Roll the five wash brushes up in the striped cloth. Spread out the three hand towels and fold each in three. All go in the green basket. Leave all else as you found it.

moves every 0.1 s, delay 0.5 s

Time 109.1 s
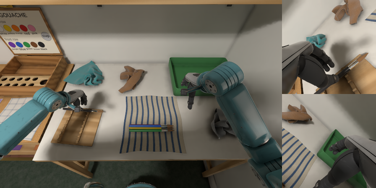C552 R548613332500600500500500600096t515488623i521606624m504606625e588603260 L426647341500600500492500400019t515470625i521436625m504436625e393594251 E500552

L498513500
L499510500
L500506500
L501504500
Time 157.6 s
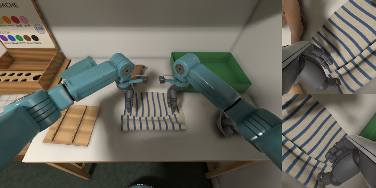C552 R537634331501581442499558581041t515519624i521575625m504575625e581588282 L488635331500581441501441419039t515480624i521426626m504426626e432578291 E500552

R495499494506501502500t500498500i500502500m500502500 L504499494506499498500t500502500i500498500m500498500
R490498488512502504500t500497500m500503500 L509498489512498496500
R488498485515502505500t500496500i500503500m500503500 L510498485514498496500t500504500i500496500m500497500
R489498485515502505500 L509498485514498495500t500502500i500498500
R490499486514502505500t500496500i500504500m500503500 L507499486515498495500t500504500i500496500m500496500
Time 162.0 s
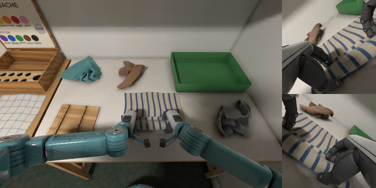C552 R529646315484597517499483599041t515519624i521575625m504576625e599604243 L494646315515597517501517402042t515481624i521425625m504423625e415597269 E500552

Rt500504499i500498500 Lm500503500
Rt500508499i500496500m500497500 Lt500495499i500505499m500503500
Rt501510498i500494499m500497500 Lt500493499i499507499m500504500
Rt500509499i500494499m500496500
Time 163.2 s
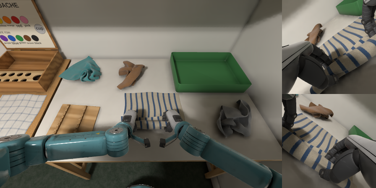C552 R529646315484597517499483598026t516529624i521568625m504572625e599604243 L494646315515597518501518402025t516471623i521432625m504430625e415597269 E500552

Lt500495499i500505499m500504499
Rt500507499 Lt500495499
Rm500496499
Rt500505499i500496499 L500502500499500500500t500497499i500503499m500502499
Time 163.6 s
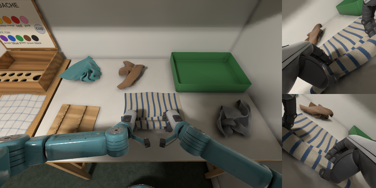C552 R529646315484597517499483598025t516529623i521568625m504571625e599604243 L494646315515597518501518402024t516471624i521432625m504430625e415597269 E500552

R500501500499500500500t499500500i500499500m500498500 Lt499500500i500501500m500502500
R500501501t500492500i500505500m500502500 L500502500499500500500t500507500i500494500m500496500
R500501501499500500500t500494501i500502501m500499500 L500501500498500500500t500504500i500498500m500500501
R500500501499500500500t500489501i500507501m500505500 Lt500509500i500493500m500494500
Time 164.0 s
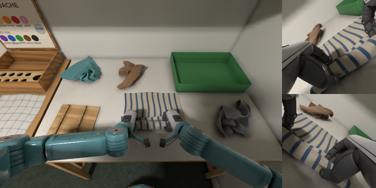C552 R529646315484597517499483598025t516529623i521568625m504571625e599604243 L494646315515597518501518402024t516471624i521433625m504431625e415597269 E500552

R500499500499500500500t500497500i500501500m500502500 L500499501t500503500i500498500m500498500
R500499500499500500500t500494500i500506500m500507500 L500499501499500500500t500507500i500493500m500492499
R500499501499500500500t500501500i500500499m500499500 Lt500501500i500499500m500499500
R500499501499500500500t500495500i500506500m500504500 L500499500499500500500t500506500i500494500m500495500
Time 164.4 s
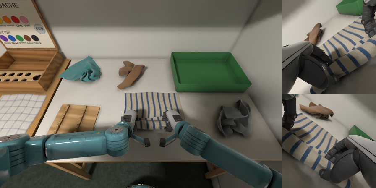C552 R529646315485597516499483599028t515527624i521569625m504571625e599604243 L494646315515597517501517401027t515473624i521432625m504430625e415597269 E500552

R500499501499500500500t500499500i500501500m500499500 Lt500502500i500499500m500500501
R500500501499500500500t500493500i500506500m500506500 L500501501499500500500t500507500i500494500m500494500
R500502501498500500500t500499500i500501500m500501500 L500502502498500500500t500501500i500499500m500499500
R500503501497500500500t500494500i500505500m500506500 L500503502497500500500t500506500i500494500m500495499
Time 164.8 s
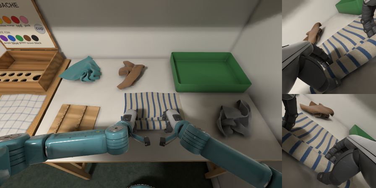C552 R529646315485598515499485599040t515519624i521574626m504575625e599603244 L494646315515598515501515401039t515480624i521426625m504425625e415596270 E500552

R500503501t500499500i500501500m500501500 L500503501t500501500i500499500m500500499
R500503501498500500500t500495500i500505500m500505500 L500503501498500500500t500504500i500496500m500496500
R500503501497500500500m500503500 L500503501498500500500
R500502501 L500502501498500500500
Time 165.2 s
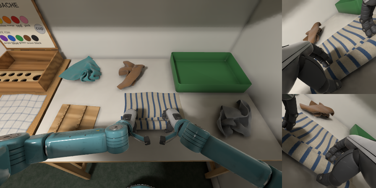C552 R529646316485598514499486599047t515516624i521578625m504578625e599603244 L494646315515598514501514401048t515485624i521422625m504421626e415596270 E500552

L500502500t500503500
R500502500t500497500 Lt500503501
hold
Rt501500500i500499500m500499500 Lt501500501i500501500m500501500
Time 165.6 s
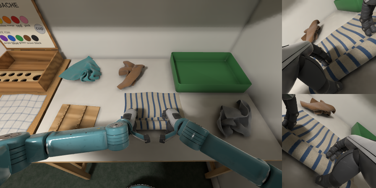C552 R529647316485598510499490599054t515512624i521582625m504582625e599603246 L494647316515598510501510401055t515488624i521418625m504418625e415596270 E500552

Rt500503500 Lt501498500i500502500
Rt501507500i500496500m500498500 Lt501494500i500504500m500502500
Rt501510500i500494500m500497500 Lt501490499i500506500m500503500
Lt501491499
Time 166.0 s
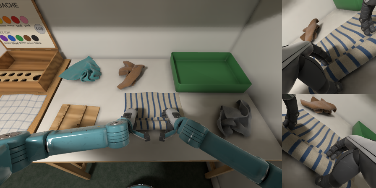C552 R529647316485598508499491600059t515511624i521584625m504584625e598603246 L494647316515598508501508400059t515489624i521416625m504415625e415596271 E500552

Rt500508499i500495499m500496499 Lt501492499i500505500m500504500
Rt499497500i500501500m500498500 Lt500504500i500499500
Rt499498500i500499500m500497500 Lt499503501i500501500m500503500
Rt500497500 Lt499500501i500502500m500501500
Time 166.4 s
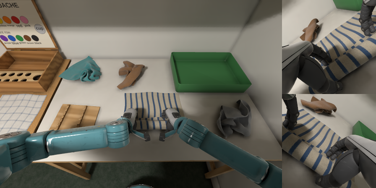C552 R529647316485598508499492600054t515513624i521582625m504583625e598603247 L494647316515598508501508400054t515487625i521419625m504417625e415596271 E500552

Rm500498500 Lt500495500i500505500m500501500
Rt499497500 L500502500t500493499i500505499m500502499
Rt499500501i500497500m500497500 Lt500492498i500506499m500503499
Rt500502500i500498500m500499500 Lt500493499m500503500
Rt500507500i500496500m500498500
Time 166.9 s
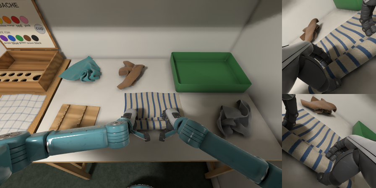C552 R529648316485598508499492600045t515519624i521578625m504579625e598603246 L494648316515598509501508400044t516481624i521422625m504421625e415596271 E500552

Rt500509498i500495499m500497499 Lt500496500
Rt500509498i500495499 Lt500494499i500505499m500502499
Rt500507499i500495499m500497499 Lt500493499i500506500
R500501500t500504500i500496500m500498500 Lm500502500
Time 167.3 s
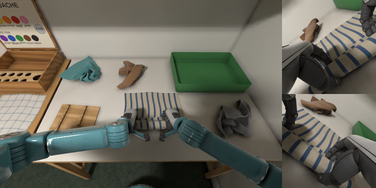C552 R529648316485598508499491600043t515519624i521576625m504577625e598603246 L494648316515598508501508400036t516477624i521427625m504423625e415596271 E500552

Rt500501500i500498500m500499500 Lt500496500i499504500
Rt500502500 Lt500495499i499505499
Rt500504500i500496500m500498500 Lm500502500
hold
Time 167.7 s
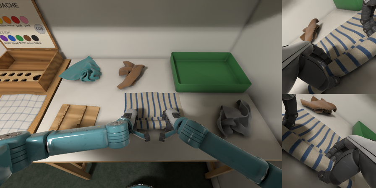C552 R529648316485598508499491600034t515524623i521573625m504574625e598603246 L494648316515598509501509400035t515476624i521427625m504425625e415596271 E500552

Rt500506499i500495499m500497500 Li500505499
Rt500507499i499494499m500496500
Rt500506499
Rt500505499i500496499m500497499
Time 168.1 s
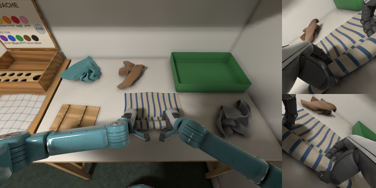C552 R529648316485598509499491600035t515523624i521573625m504574625e598603246 L494647316515598509501509400034t515476624i521428625m504426625e415596271 E500552

hold
Rt500504499
Ri500497500
Rt500505499i500496500
Rt500507499
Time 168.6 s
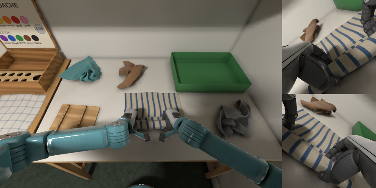C552 R529648316485598509499491600034t515524624i521572625m504573626e598603246 L494648316515598509501509400034t515476624i521428625m504426625e415596271 E500552

Ri500495499m500497499
hold
Rt500506499i499496499
Rt500505499m500497500
hold
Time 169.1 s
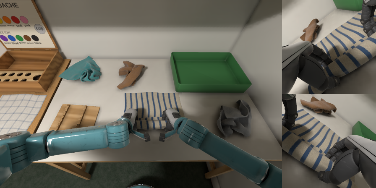C552 R529648316485598509499491600034t515523624i521572625m504573625e598603246 L494648316515598509501509400034t515476624i521428625m504426625e415596271 E500552

hold
hold
Ri500497500
hold
hold
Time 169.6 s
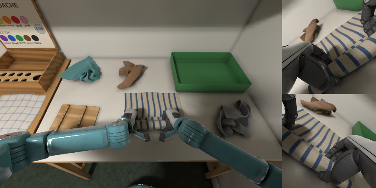C552 R529648316485598509499491600034t515523624i521572625m504573625e598603246 L494648316515598509501509400034t515476624i521428625m504426625e415596271 E500552

Rt500504499
hold
Rt500504500i500498500
Ri500497500
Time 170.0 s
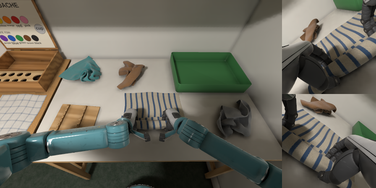C552 R529648316485598509499491600034t515523624i521572625m504573626e598603246 L494648316515598509501509400034t515476624i521428625m504426625e415596271 E500552

Rm500498499
hold
Rt500503499
Ri500498500m500498500
Rt500502500i500499500
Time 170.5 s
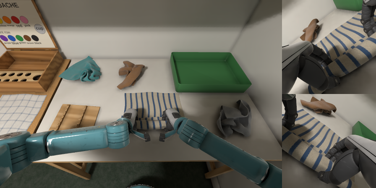C552 R529648316485598509499491600034t515523624i521572625m504573626e598603246 L494648316515598509501509400034t515476624i521428625m504426625e415596271 E500552

hold
hold
hold
hold
hold
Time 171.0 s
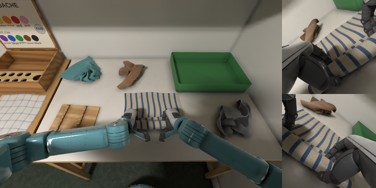C552 R529648316485598509499491600035t515523624i521572626m504573625e598603246 L494648316515598509501509400034t515476624i521428625m504426625e415596271 E500552

Rt500507499i500496499m500497499
R500501500t501511498i500493499m500496499
Rt501512498i500492499m500495499 L499501500
R500501500
L500500500
Rt500511497i500493498m500494498 Lt500494499i500505499
L500501500t500492499i500506499m500502499
Rt500509498i500495499m500495499 Lt500495499i500505499
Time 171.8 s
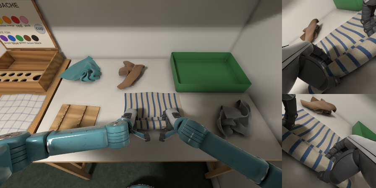C552 R529647316485598509499491600034t515523625i521571625m504573625e598603246 L494648316515598509501509400034t515476624i521428625m504426625e415596271 E500552

R500503499t500506499i500498500m500496500 Li500504500m500501500
Lm500501500
hold
R500502500495500500500m500496499 L500500500496500500500i500504499
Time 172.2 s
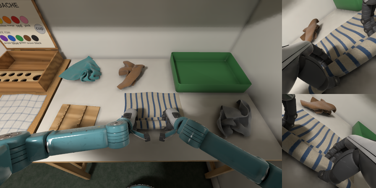C552 R529647316484598509499491600030t516525624i521569625m504572625e598603246 L494647316515598509501509400033t515475624i521429625m504426625e415596271 E500552

R500501501490500500500 L500499501490500500500
R500500502487500500500 L500499502487500500500t500495499e502491512
R500499501486500500500 L500498502486501500500
R500499500486500500500t500505499 L500497501486501500500t500498500i499502500
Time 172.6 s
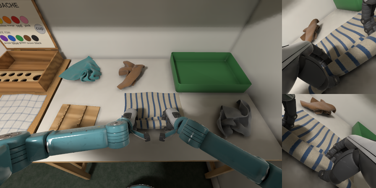C552 R529647316485598509499491600029t515526624i521568625m504572626e598603246 L494647316515598509501509400031t515474624i521429625m504427625e415596271 E500552

R500498501486500500500i500498500 L500497501486500500500
R500497502487500500500m500497500 L500497502487500500500i500502500
R500497501488500500500t500502500i500499500m500498500 L500497502489500500500t500498500i500503500
R500498500489500500500 L500498501490500500500
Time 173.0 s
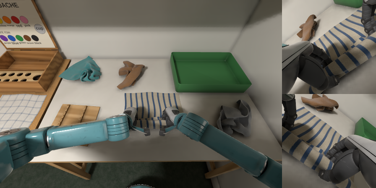C552 R529646316484599498499502600027t515527624i521567625m504571625e597602250 L494647316515599498501498400030t515474624i521430625m504427625e416594273 E500552

R500498501489500500500t500502500m500498500 L500498500489500500500
R500498501489500500500i499498500e494494515 L500498501489500500500t500498500i500502500m500501501
R500498501489500500500 L500499501489500500500m500502500
R500498500489500500500 L500499500489500500500t500498500i500502499
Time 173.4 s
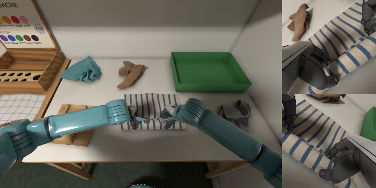C552 R529645316484596479499521598025t515528624i521567625m504569625e595601257 L494645316515596478501478403028t515473624i521431625m504428625e417591277 E500552

R500499500489500500500t500501500i500499500 L500499499489500500500m500502500
R500499500490500500500t500497500i501501500 L500498500490500500500i500501500
R500499500490500500500t500496500i501502500m500501500 L500499500490500500500t500504501i500498501m500502501
R500499500489500499500i500502500 L500499500489500500500m500502500
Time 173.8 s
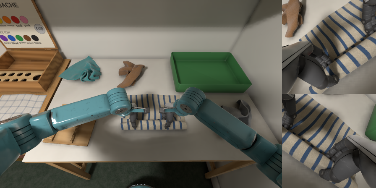C552 R529645316484592465499535594024t515528624i521567625m504568625e592599262 L494644315515592465501464407026t515472624i521432625m504428625e419589280 E500552

R500499500488500499500 L500499500488500500500
R500499500487500500500 L500499500487500500500
R500499500487500500500 L500499500487500500500
R500499499487500500500 L500499499487500500500
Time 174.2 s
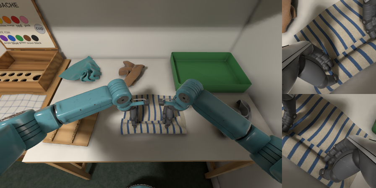C552 R529644315484585449499552586022t515529624i521566625m504567625e589597267 L494644315515585449500448414022t515470624i521435625m504430625e422588282 E500552

R500499499487500500500 L500499499487500500500
R500499499487500500500 L500499499487500500500
R500499499488500500500 L500499499488500500500
R500499499488500500500 L500500498488499500500
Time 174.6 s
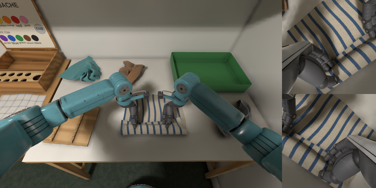C552 R529643314485574435499566575027t515526624i521567625m504568625e585596272 L494643314515574435500434425026t515474625i521433626m504432625e427586284 E500552

R500499498487500500500 L500500499487499500500
R500499498487500499500 L500499499487500500500
R500500498488500499500e488487514 L500499499488501500500
R500500499491500500500 L500500498492500500500
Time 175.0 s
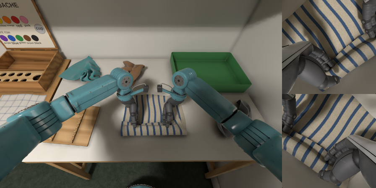C552 R529642313485560421499580561027t515526624i521568625m504568625e579593277 L494642313515560421500420439026t515474625i521433626m504432625e433585287 E500552

L500500499496500500500
hold
hold
hold
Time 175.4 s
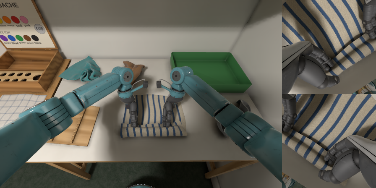C552 R529641312485544411500590544027t515526624i521568625m504568625e573590281 L494641312516544412500410456026t515474625i521433626m504432625e441583289 E500552

R500500500
hold
hold
hold
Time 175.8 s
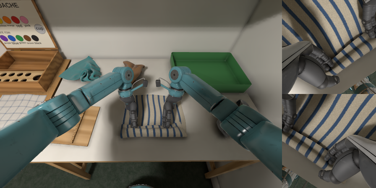C552 R529640312485536408500593537027t515526624i521568625m504568625e571588284 L494640312516536408500407463026t515474625i521433626m504432625e445581290 E500552

R500498502502500500500t500499500i500501500 L499498501502500500500t500501500i500499500m500499500
R500496503504500500500i500502500m500501500 L499496503504500500500t500502500i500498500
R500495504505500500500 L500495504505500500500m500499500
R500495505505500500500t500498500m500502500 L500496506505500500500t500502500i500498500m500498500
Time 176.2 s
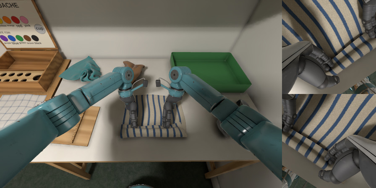C552 R529640312485537408500593537027t515526624i521568625m504568625e571588284 L494641312516537408500407463026t515474625i521433626m504432625e445581290 E500552

R500496507505500500500 L500496507505500500500i500499500m500499500
R500496508505500500500i500501500m500502500 L500495507505500500500t500502500i500499500m500498500
R501495508509499499500 L500495508509500501500i500499500
R501493509513498499500t500498500i500502500 L500494509514501502500t500502500i500498500e483498502
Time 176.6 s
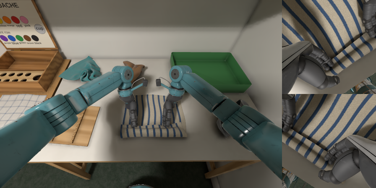C552 R529640313485540410500591541028t515525624i521569625m504568625e572588284 L494640313516540410500409460028t515475625i521431626m504431625e443582290 E500552

R502493510515498499500m500501500 L500493510516502502500m500499500e482497502
R504494511516499499500i500502500m500502500 L500493511515502501500t500502500m500498500e485497501
R505494513516499499500 L499494513515501501500i500499500m500499500
R506494514516498499500t500498500i500502500 L499494514516501501500i500499500m500498500
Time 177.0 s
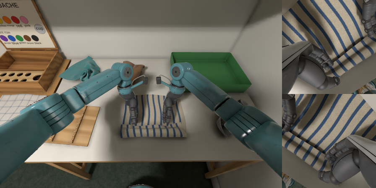C552 R529638316485548413500588548032t515524624i521570625m504570625e574587284 L494638316516547413500412452032t515477625i521430626m504430625e441581290 E500552

R506495515516498498500i500501500 L499495515516501502500t500501500i500499500m500499500
R506496514516499498500t500498500i500501500m500501500 L500495515516502502500t500502500i500498500m500498500
R506496515515499499500i500501500e513497496 L500496516516502501500m500499500
R506497515515499499500m500502500 L499497516516501501500
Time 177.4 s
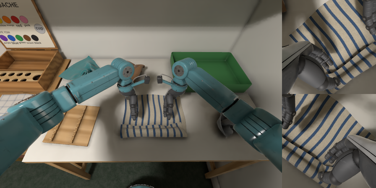C552 R531635321488566426500574567035t515522624i521572625m504572625e580588282 L494635321512566426501425433035t515478625i521428626m504428625e434580290 E500552

R505498516515499499500m500501500 L499499516515501502500
R504501516514499498500t501499500i500501500m500501500 L500500516514501502500i500499500m500499500
R504502517514499498500 L500502516514500502500
R504503517514500498500t500498500i500501500m500501500 L499503517514500502500t500501500
